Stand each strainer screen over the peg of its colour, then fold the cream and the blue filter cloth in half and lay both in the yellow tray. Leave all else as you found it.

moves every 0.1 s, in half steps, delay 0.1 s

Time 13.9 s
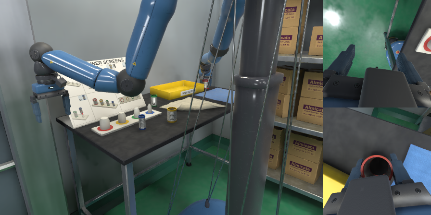C518 R580594672513587548596500473057e577519568 L398570446500600500570500571094e473536436

R486418481494488497500
R474414469491484495500
R463420456489478495500
R452442443487474495500
R444464432487474495500
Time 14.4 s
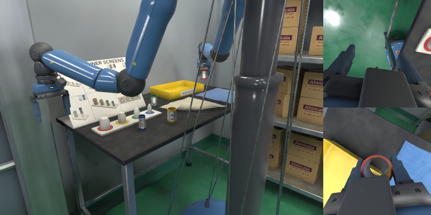C518 R573573663509589544599495489057e576526559 L398570446500600500570500571094e473536436

R437484422487474495500
R433496417490472497500
R430502415490472497500
R430502413490472497500
R430502413490472497500
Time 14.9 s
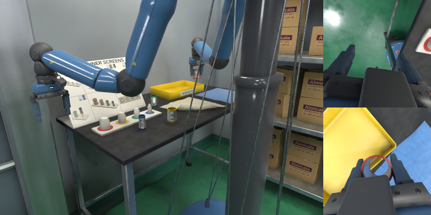C518 R555570641502593536599492515057e572533546 L398570446500600500570500571094e473536436

R430502415490472499500
R430502415490472499500
R430502413490470499500
R430500413492470501500
R430500415492470501500
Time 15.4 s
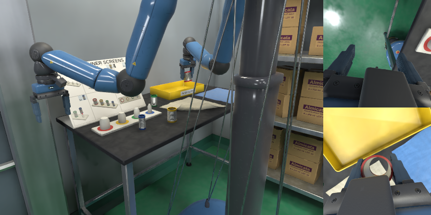C518 R536570617495596528591493542057e570538533 L398570446500600500570500571094e473536436

R430502413492472501500
R430502413492472501500
R430500415492470503500
R430500415492470503500
R430500415494472503500
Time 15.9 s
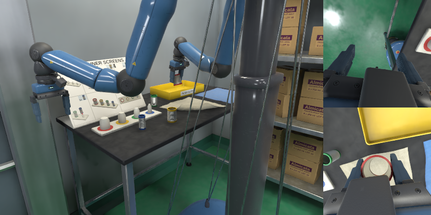C518 R517570594488597519575497566057e570540523 L398570446500600500570500571094e473536436

R430500415494470503500
R430500415494470505500
R428500413495472507500
R428500413497472506500
R430500415497470506500
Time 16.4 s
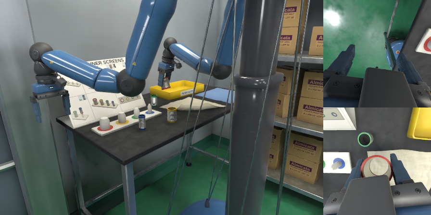C518 R498570570480597510555502584057e569540518 L398570446500600500570500571094e473536436

R430500415497470506500
R430498415497470506500
R429498415497472506500
R430500415497472508500
R430500413499472508500
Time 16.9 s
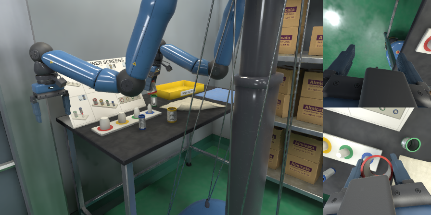C518 R479570546473596502529506595057e564540516 L398570446500600500570500571094e473536436

R430498413499472510500
R430496415499472510500
R430498415499472510500
R430498415499470510500
R430498415499472510500
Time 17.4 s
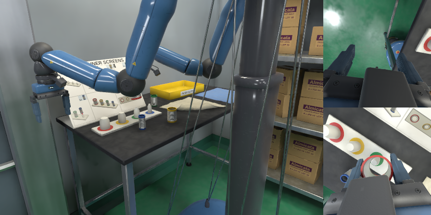C518 R459570522466594493502508600057e556538513 L398570446500600500570500571094e473536436

R430498415501472512500
R430498415501472512500
R433500417501474512500
R433506419503474514500
R438518424503474514500
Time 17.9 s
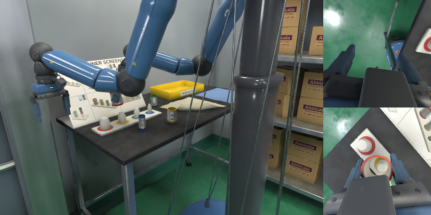C518 R439571496459590484472504596057e541533507 L398570446500600500570500571094e473536436

R447530435501476512500
R461530454501482510500
R477522472501490508500
R491512489500496504500
R498502498
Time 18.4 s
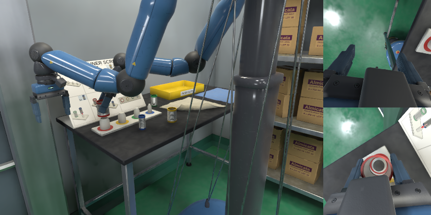C518 R429577485455587479459501591057e536530504 L398570446500600500570500571094e473536436

hold
hold
R500508500
R500518500
R502530500
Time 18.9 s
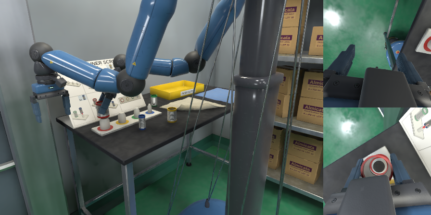C518 R429579485455587479459500591057e535529504 L398570446500600500570500571094e473536436

R502540502
R502546502500498500500
R502544500
R502534500
R502522500502500500512
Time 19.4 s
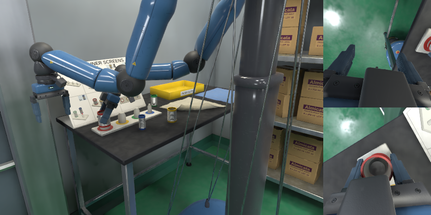C518 R430590485455587479458501591057e535529504 L398570446500600500570500571094e473536436

R502510500
R502504500
hold
hold
hold
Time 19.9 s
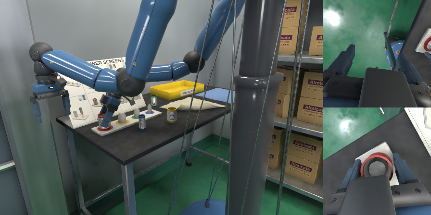C518 R430593485455587479458500591069e535529504 L398570446500600500570500571094e473536436

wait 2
R508486503 L515500508502504502487
R517470508 L532502519502508502500
R530450519 L558506532504512504500
R542438532500502498492 L577506544509516505500
R550446549500506496500 L590506553509520505500
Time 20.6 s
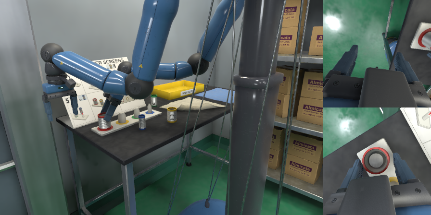C518 R435585488455587480458500591069e540532505 L407571452498600503575499566081e481538436

R551462567501508492500 L595508556509522505500
R553478583501508490500 L592510554509522507500
R552486591501510488500 L592510554509522507500
R554494593503510488500 L592510554509522507500
R554498595503510488500 L592510554509522507500
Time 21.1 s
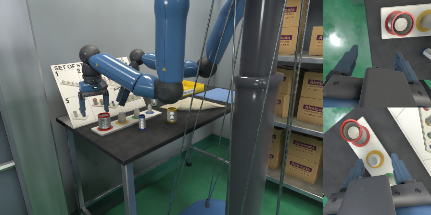C518 R449576509461590483466502594061e550536510 L433574467493599512587501549081e505542431

R554500595503512488500 L592510554509522507500
R554500595505512487500 L594510554507520505488
R554500595505510487500 L594510554504520502500
R554502595503510490500 L594510554502522500500
R554504595503512490500 L596510554500522498500
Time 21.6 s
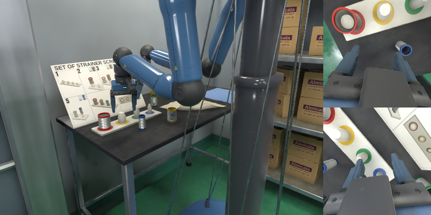C518 R466576538470595490477503597061e557538517 L462577483491598518596503528069e520539415

R554504593505512487500 L596510554498522498500
R554506593505512489500 L596510554498522498500
R552512593505512489500 L597510556500522496500
R552518589505510489500 L597510556500522496500
R547518581505510489500 L596510554500522496500
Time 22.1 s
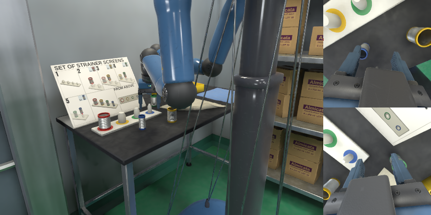C518 R480578561478597495487502599061e558538521 L487579496496598518600503509069e512539411

R535514561503508492500 L592510552500522496500
R522508538504504496500 L586510549500520496500
R512502519 L564506537500514496500
L541502524500508496500
L522500514500504498500
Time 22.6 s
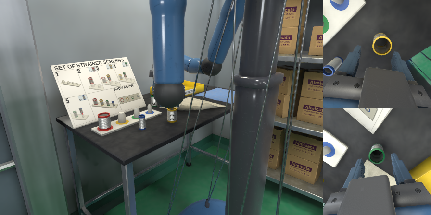C518 R487581573483598499491500600061e559537525 L508581508501599517600501492069e505541419

R498500498
hold
hold
L500514502
L501530506
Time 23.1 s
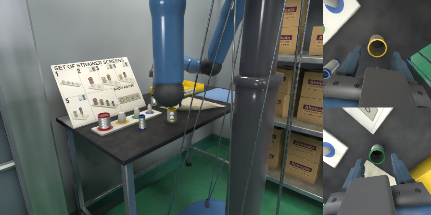C518 R487581573483598499491500600061e559537525 L510582509502599517600500491069e505541421

L499550510
L499562512502502500500
L501552510
L501536506500500500473
L500518504
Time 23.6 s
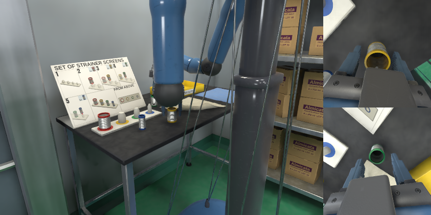C518 R487581573483598499491500600061e559537525 L510595512502598517600500490069e505541422

L500506502
hold
L500500500
hold
hold
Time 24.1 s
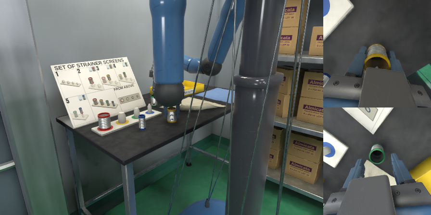C518 R487581573483598499491500600061e559537525 L510597512502598517600500490047e505541422

L500500500500500500494
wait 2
L500484500
L496466498
L484444498
L465430496500496500500
L443426492500494500500
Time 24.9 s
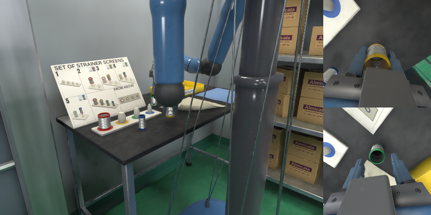C518 R487581573483598499491500600061e559537525 L507588512502598518600500491047e505541422

L426432490500494500500
L416442489500492500500
L408454488498492502500
L402472486498492502500
L398490487500492502500
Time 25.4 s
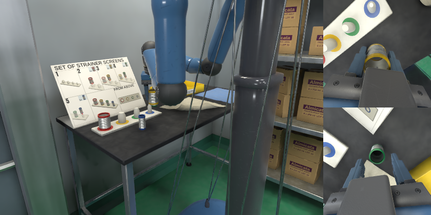C518 R487581573483598499491500600061e559537525 L482571509501598518600499498047e507542427

L396506487500492502500
L394518487498490502500
L400528487498492500500
L410532488500492500500
L433526491500494502500
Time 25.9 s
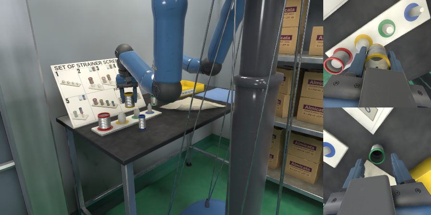C518 R487581573483598499491500600061e559537525 L457576505500598518600499505047e504542433

L457516495
L478508498500498502500
hold
hold
hold
L502508498
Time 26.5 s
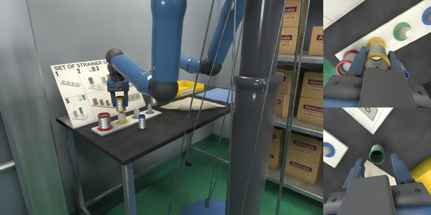C518 R487581573483598499491500600061e559537525 L449579504499598518600500508047e501541436

R500502500 L502516498
R498512498 L500530498
R496528498500502500500 L500540498
R494548499 L502544498
R492562499 L502544498
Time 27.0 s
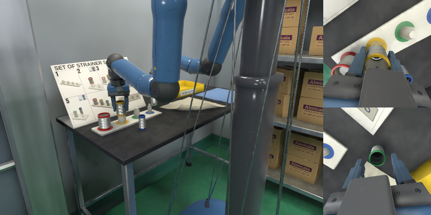C518 R486586573483598499492500600061e559537525 L449586504499598518600500508047e502542434

R492554499 L500534498
R494536499500500500474 L500522500498500500512
R498518498 L500512500
R500508500 L500504500
hold
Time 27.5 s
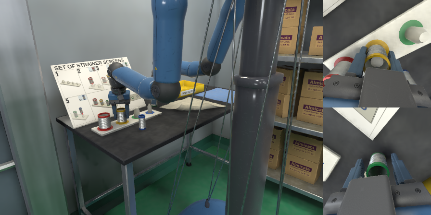C518 R484597572483599499492500600061e558537525 L449594504499599517600500508049e503542434

hold
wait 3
R500500500500500500495
hold
hold
R500484500 L502486498
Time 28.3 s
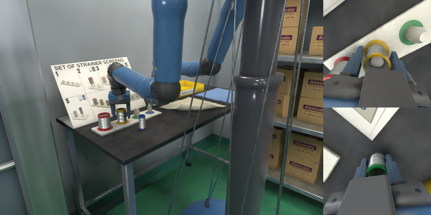C518 R484597573483599499492500600039e558537525 L449594504499599517600500508059e503542434

R500466496 L501470494
R494444485500498500500 L503448488
R489430471500494500500 L508430481500500500495
R483426452500490500500 L519426474
R477432434498486500500 L531434467
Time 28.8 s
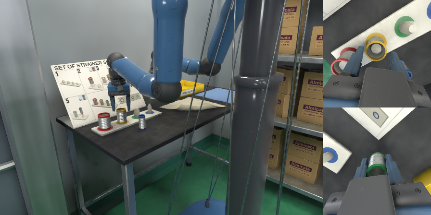C518 R482582566483599498488500599039e557537524 L452579499499599517600500508059e504542432

R472440423498484500500 L543452455
R469450419500484500500 L551476448
R466470413500484500500 L551504450
R466488407498484500500 L547526455
R466504407498484500500 L535530466
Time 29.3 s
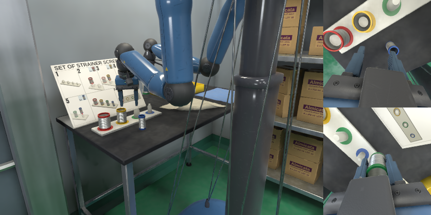C518 R474571546483599496474500597039e555537520 L463574488499599517600500508054e513541422

R466518409500484500500 L522522478
R466526413500484500500 L509512491
R469530421498486500500
R477524440498490500500 L500500500
R486514461498494502500
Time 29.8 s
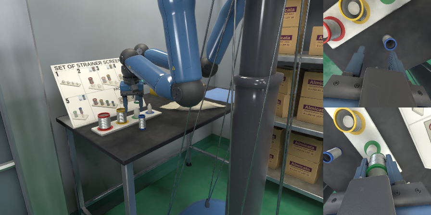C518 R465577522485599493461500592039e551537513 L467578484499599517600500508054e519539415

R494506483500496502500
R500502496500498500500
hold
hold
hold
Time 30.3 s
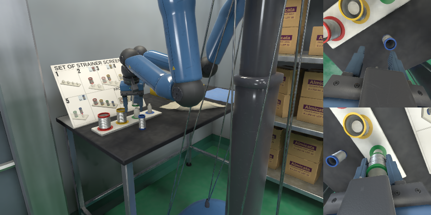C518 R464578518484598493459500591039e551536512 L467578484499599517600500508054e519539415

R502506500
R504516502
R506532501
R504542502
R502546500
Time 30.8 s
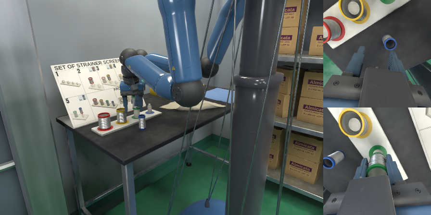C518 R465584518484599493459500591039e552537512 L467578484499599517600500508054e519539415

R500544500
R500534500
R500522500500500500512
R502512500
hold
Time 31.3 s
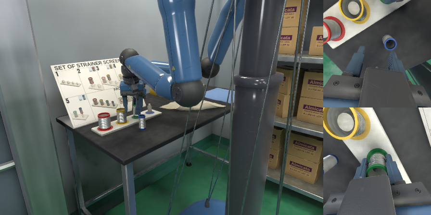C518 R465593518485599493459500591039e553537512 L467578484499599517600500508054e519539415

R500502500
hold
hold
hold
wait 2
R504484502 L508502503
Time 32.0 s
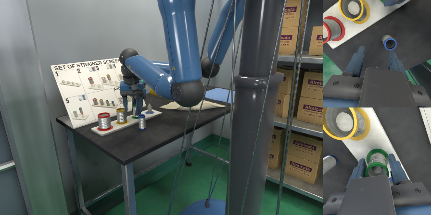C518 R465594518485599493459500591051e553537512 L467578484499599517600500508054e519539415

R508468501 L515506508
R514452502 L526512513
R527442505502498500508 L534514516502500500500
R547450507502496500500 L530512513
R569468505502496500500 L519508508
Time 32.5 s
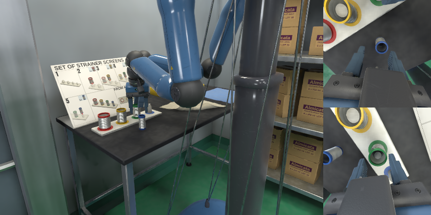C518 R471581520484599493457499590058e558539512 L474581487499598517600500508054e518539411

R585484503504494500500 L509502505
R593496504504494498500
R595498506504494498500
R595498506504492498500 L500500500
R595498504504492498500
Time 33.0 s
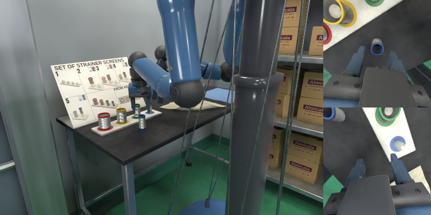C518 R497579521485599496452497588059e581542508 L475581488499598518600500508054e518538411

R595498504504494498500
R591498504504494498500
R583498503504494498500
R563498503
R540498502502498498500
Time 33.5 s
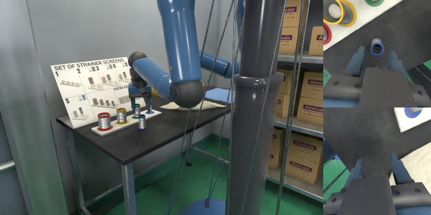C518 R520578522487599498447495585059e602539502 L475581488499598518600500508054e518538411

R518500500
hold
hold
L500512502
L498528504
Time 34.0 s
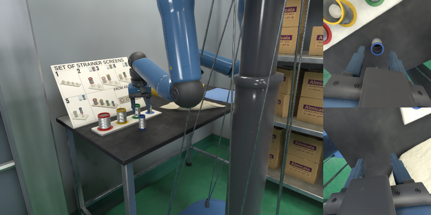C518 R522578522488599499447495584059e604538501 L475582488499598518600500508054e518538411

L499550508
L499562510
L499552510500498502500
L499534506500498502474
L498518504500500500500
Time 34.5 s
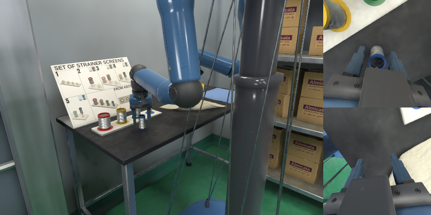C518 R522578522488599499447495584059e604538501 L475596490498598517600501509054e517539411

L500508502
hold
hold
hold
hold
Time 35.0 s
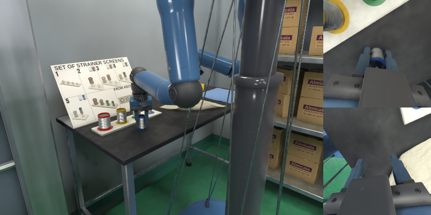C518 R522578522488599499447495584059e604538501 L475597490498598517600500509031e517539412

hold
L500500500500500500495
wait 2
L500484500
L500466502
L501444514
L503426530
L507420549
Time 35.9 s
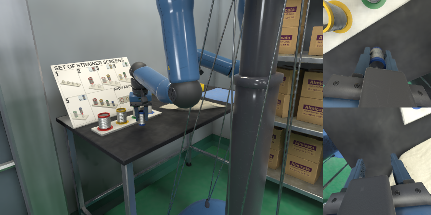C518 R522578522488599499447495584059e604538501 L475590492498598518600500509031e516539413

L509426565
R500500502 L510440577
L511456585
L512482591
L512506595
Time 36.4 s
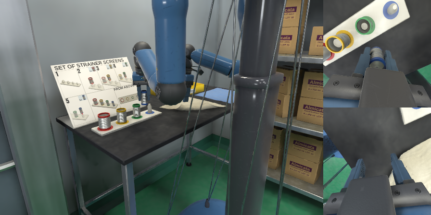C518 R522578522488599499447495585059e604538501 L477572510498598517600501509031e506542430

L512524593
L511532583
L507528562
L504518538
L502508518
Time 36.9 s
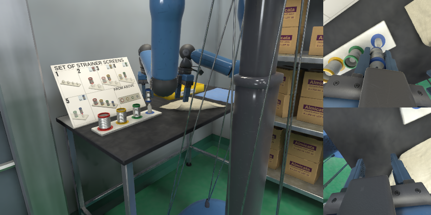C518 R522578522488599499447495584059e604538501 L480577533498599517600500508031e501540449

L500502504
hold
hold
L500508500
L500518500
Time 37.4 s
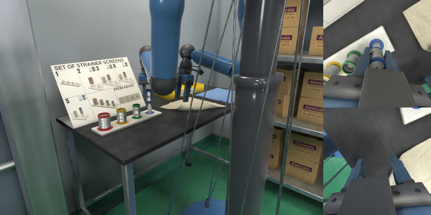C518 R522578522488599499447495584059e604538501 L481579536498598517600500509031e501539450

L502530498
L502540498
L502546498
L502544498
L500534498500502500500
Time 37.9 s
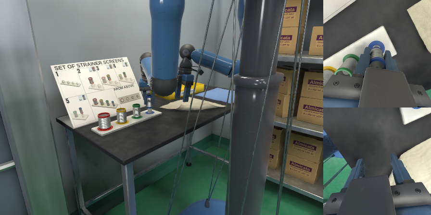C518 R522578522488599499447495584059e604538501 L481589535498598517600500509031e501540448

L500522500500502500512
L500512500
L500506500
hold
hold
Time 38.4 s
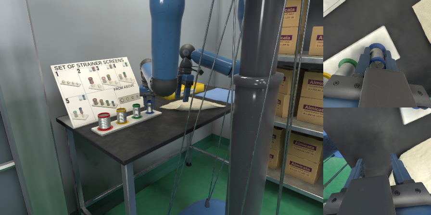C518 R522578522488599499447495584059e604538501 L481594535498598517600500508043e501540448

hold
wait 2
L502484496
L501464494500500500460
L499444490500502500460
L496430484498508502460
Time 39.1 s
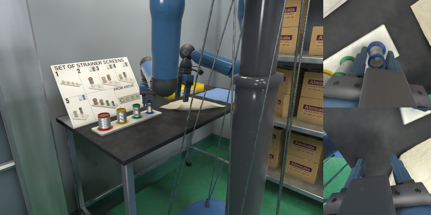C518 R522578522488599499447495584059e604538501 L481590535498598517600500508043e501540447

L487440473496518504500
L474460463497524506469
L463482454495530507500
R498500498 L454496447493534507500
R488500497500496500500 L452500443495534507500
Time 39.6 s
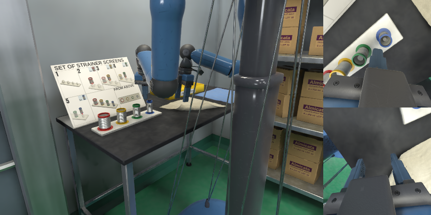C518 R522578522488599499447495584059e604538501 L476577526497599515599504489000e501541444

R473500495502494500500 L451500441495534509500
R453500489506490497500 L452500443493534509500
R434502483508486497500 L452500443493534507500
R424502482508484497500 L452500443495534507500
R419502481508484495500 L452502443493534507500
